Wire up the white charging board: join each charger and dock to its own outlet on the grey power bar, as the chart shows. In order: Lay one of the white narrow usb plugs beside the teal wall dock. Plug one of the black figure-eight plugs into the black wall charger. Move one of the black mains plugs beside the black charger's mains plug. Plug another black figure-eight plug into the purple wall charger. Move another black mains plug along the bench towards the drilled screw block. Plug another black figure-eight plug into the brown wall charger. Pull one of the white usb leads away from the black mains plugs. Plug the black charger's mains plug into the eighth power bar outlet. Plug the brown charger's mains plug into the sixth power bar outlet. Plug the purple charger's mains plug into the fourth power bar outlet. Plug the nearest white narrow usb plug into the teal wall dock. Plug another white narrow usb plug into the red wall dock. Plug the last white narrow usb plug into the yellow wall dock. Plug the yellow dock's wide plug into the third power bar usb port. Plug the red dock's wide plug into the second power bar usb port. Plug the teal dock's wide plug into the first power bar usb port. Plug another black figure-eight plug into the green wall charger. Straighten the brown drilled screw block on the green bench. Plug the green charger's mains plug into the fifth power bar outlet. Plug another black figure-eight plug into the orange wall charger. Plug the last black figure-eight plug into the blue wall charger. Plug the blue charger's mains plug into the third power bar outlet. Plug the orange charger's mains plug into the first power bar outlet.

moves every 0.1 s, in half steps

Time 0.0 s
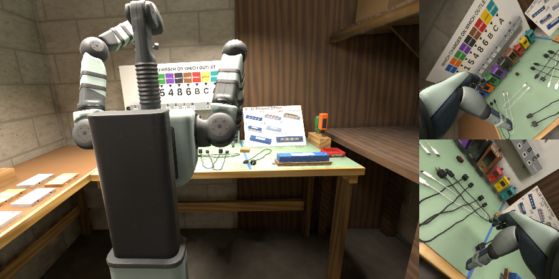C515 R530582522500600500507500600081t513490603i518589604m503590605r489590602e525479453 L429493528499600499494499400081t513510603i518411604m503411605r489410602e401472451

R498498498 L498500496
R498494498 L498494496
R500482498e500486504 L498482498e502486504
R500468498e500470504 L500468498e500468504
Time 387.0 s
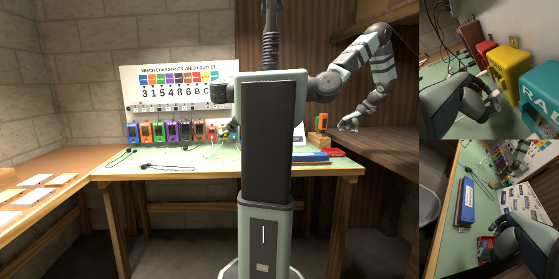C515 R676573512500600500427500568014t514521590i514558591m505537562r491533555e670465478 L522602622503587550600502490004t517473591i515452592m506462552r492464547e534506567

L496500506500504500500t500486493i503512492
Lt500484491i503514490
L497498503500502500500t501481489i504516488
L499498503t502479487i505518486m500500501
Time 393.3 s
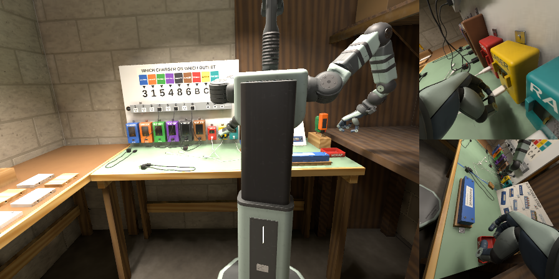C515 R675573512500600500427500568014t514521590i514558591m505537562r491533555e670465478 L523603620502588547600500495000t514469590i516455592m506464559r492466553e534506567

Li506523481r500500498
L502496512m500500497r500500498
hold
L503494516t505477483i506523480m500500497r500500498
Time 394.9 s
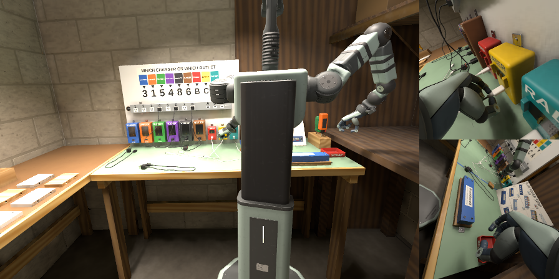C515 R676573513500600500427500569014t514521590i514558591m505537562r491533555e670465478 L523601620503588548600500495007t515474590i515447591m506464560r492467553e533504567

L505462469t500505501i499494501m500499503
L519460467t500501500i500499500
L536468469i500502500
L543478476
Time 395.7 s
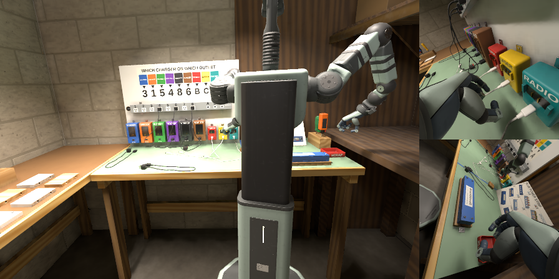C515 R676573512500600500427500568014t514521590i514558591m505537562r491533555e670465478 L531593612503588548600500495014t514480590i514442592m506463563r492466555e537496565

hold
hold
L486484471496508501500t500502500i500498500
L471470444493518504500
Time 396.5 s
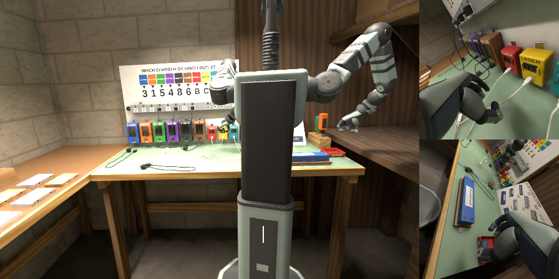C515 R676573512500600500427500568014t514521590i514558591m505537562r491533555e670465478 L521584595508592539596504472017t514481590i514440592m506463563r492466555e528482562

L445486447487534511500
L445490453487534513500
L445494459489536512500
L444498464489534510500
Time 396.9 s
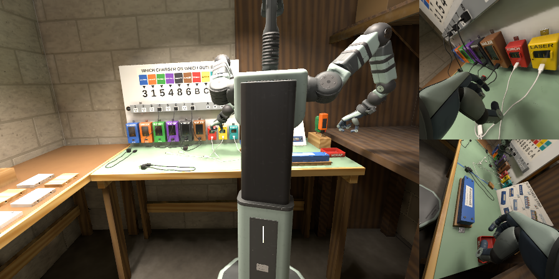C515 R676573513500600500427500568014t514521590i514558591m505537562r491533555e670465478 L510582585509595529585508448017t514481590i514440592m506463563r492466555e519477560

L443500468489534512500
L444504470489534512500
L443504472489536512500e394500484
L441506475489534512500e364500469
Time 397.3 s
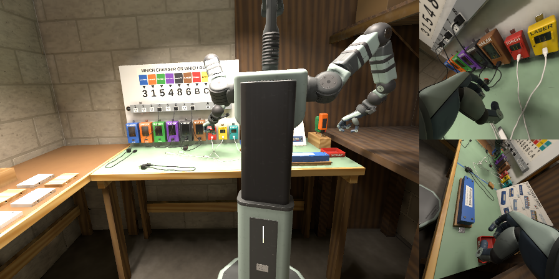C515 R676573512500600500427500568014t514521590i514558591m505537562r491533555e670465478 L500583579507598520571509431017t514481590i514440592m506463563r492466555e502476559

L442506477492532513500e347506451
L444508478494532513500e339512424
L449508479493530511500e343518400
L452510482493528511500e370518391
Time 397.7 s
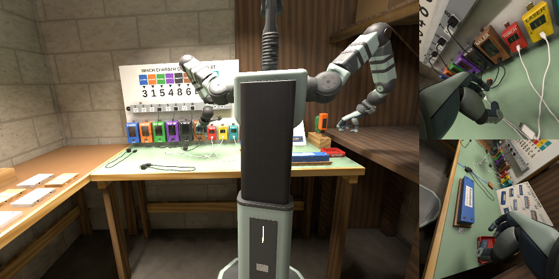C515 R675573513500600500427500568014t514521590i514558591m505537562r491533555e670465478 L487584574502599513551510415017t514481590i514440592m506463563r492466555e470478544

L455512483493530511500e412510405
L451514486492532513500e449498428
L443514487494534515500e478490457
L436516489494536515500e497490484
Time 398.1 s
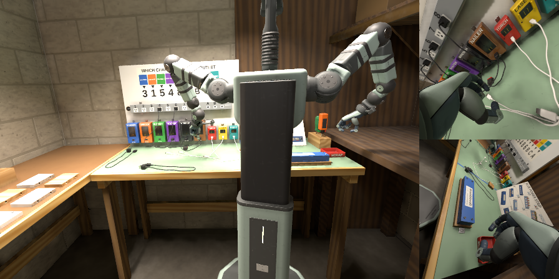C515 R675573512500600500427500568014t514521590i514558591m505537562r491533555e670465478 L477588571496600507531508405017t514481590i514440592m506463563r492466555e457478529

L432516491495536516500e508494506
L430520491495536516500e511504522
L428522492497536516500e510514530
L427522494497536516500e509522535
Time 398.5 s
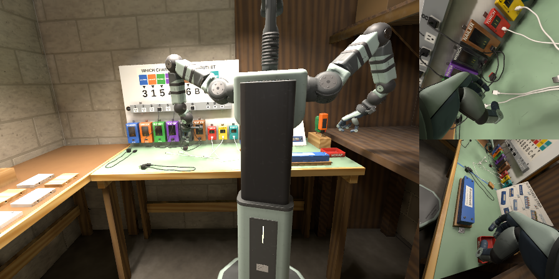C515 R675573513500600500427500568014t514521590i514558591m505537562r491533555e670465478 L464591570487599505509507401017t514481590i514440592m506463563r492466555e459479532

L427524494497536516500e500530527
L422526498497536516500
L417526502497536516500
L411528510498532513500
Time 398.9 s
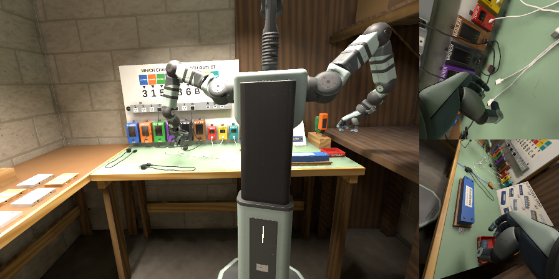C515 R675573513500600500427500568014t514521590i514558591m505537562r491533555e670465478 L445597570477597508479503402017t514481590i514440592m506463563r492466555e458486535

L408530522498528513500
L423528534499518509500
L443522539500510506500
L469510529
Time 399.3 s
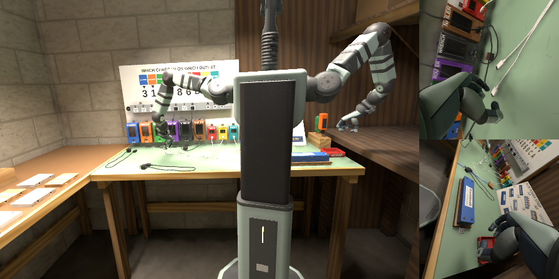C515 R675573513500600500427500568014t514521590i514558591m505537562r491533555e670465478 L429603576472595511465500407017t514481590i514440592m506463563r492466555e453495534

hold
hold
hold
hold
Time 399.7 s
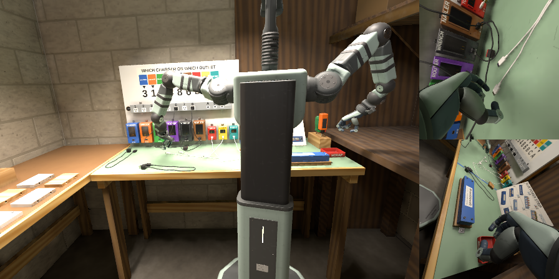C515 R675573513500600500427500568014t514521590i514558591m505537562r491533555e670465478 L428604578471595511464500407017t514481590i514440592m506463563r492466555e452497533

hold
hold
L502498499
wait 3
L502510506506504513500
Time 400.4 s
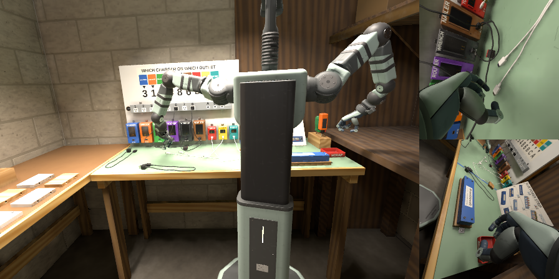C515 R675573513500600500427500568014t514521590i514558591m505537562r491533555e670465478 L428604578471595511464500407017t514481590i514440592m506463563r492466555e452496534

L500520513513506527500
L501526515516506535500
L498526513514506536500
L498526513514506536500e480544477
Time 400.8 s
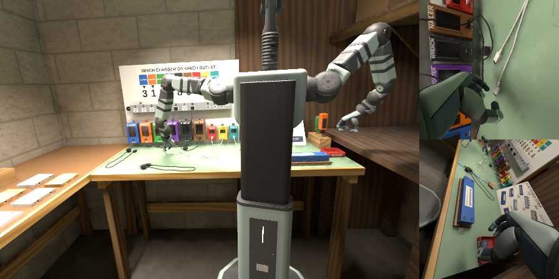C515 R675573513500600500427500568014t514521590i514558591m505537562r491533555e670465478 L427608582452585521460500408017t514481590i514440592m506463563r492466555e451502533

L499524515514506531500
L500518525511504520500
L500514532
L502508533501500502500
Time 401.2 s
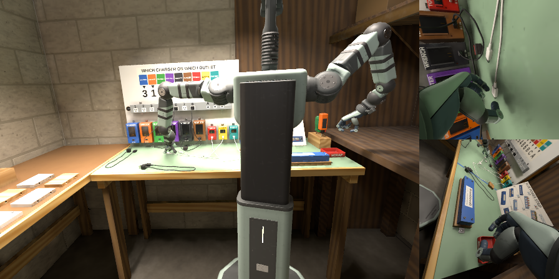C515 R675573512500600500427500568014t514521590i514558591m505537562r491533555e670465478 L427612587441576528457500410017t514481590i514440592m506463563r492466555e447511527

L502506527
L502508514
L501514502
L501516497
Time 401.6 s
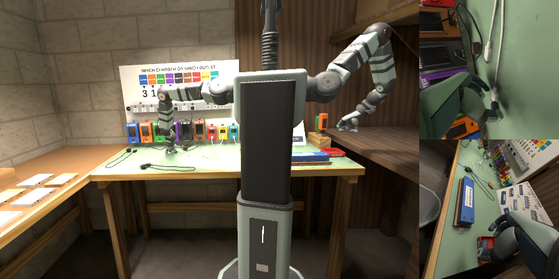C515 R675573513500600500427500568014t514521590i514558591m505537562r491533555e670465478 L427614591441576528457500410017t514481590i514440592m506463563r492466555e446515525

L499514498
hold
hold
hold
